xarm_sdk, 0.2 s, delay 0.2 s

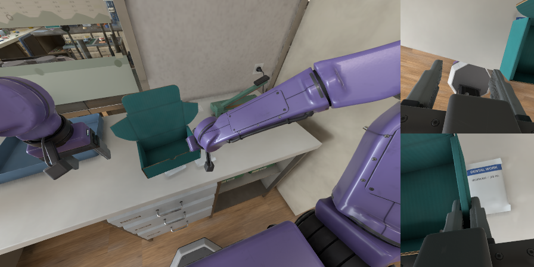R 466 -120 164, 57 6 -82, 10 -99 0, 13. L 424 197 273, 21 2 -98, 10 -99 0, 70. Base. Camera 126 -26 597, 65 -22 -73, -32 -95 0
right.set_servo_cartesian([466.0, -120.4, 164.1, -180.0, -34.7, 5.9])
right.set_gripper_position(119)
left.set_servo_cartesian([423.6, 196.6, 272.9, -179.8, -12.1, 5.7])
left.set_gripper_position(629)
base.move(0.0, 0.0, 0.0)

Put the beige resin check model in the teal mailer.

right.set_servo_cartesian([465.9, -120.1, 163.8, -179.8, -34.8, 5.8])
right.set_gripper_position(3)
left.set_servo_cartesian([423.5, 196.7, 272.3, -179.8, -12.1, 5.7])
base.move(0.0, 0.0, -0.8)
